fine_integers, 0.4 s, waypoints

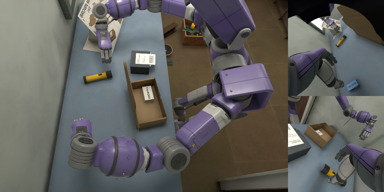R 577 -168 138, 11 12 -99, -25 96 9, 63, tips 15 8 125, 21 86 126, 4 86 126, -13 86 122. L 625 297 222, 25 4 -97, -16 99 0, 63, tips 15 -8 125, 21 -86 125, 4 -86 126, -13 -87 122. Base. Camera 428 496 948, -5 -46 -89, -100 3 4
57725,-16762,13782,-3680,29889,1589,6296,1543,799,12462,2079,8599,12578,371,8592,12554,-1296,8610,12181,62496,29719,22184,-2261,28723,356,6277,1498,-790,12456,2129,-8574,12533,363,-8560,12559,-1255,-8662,12185,0,0,0

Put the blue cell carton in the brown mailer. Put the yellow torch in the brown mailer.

57574,-16695,13863,-3589,29903,1530,6290,1535,814,12462,2074,8643,12565,377,8512,12516,-1294,8577,12181,62368,29799,22241,-2169,28786,345,6299,1502,-788,12463,2133,-8592,12533,367,-8559,12566,-1253,-8680,12185,6459,1382,2
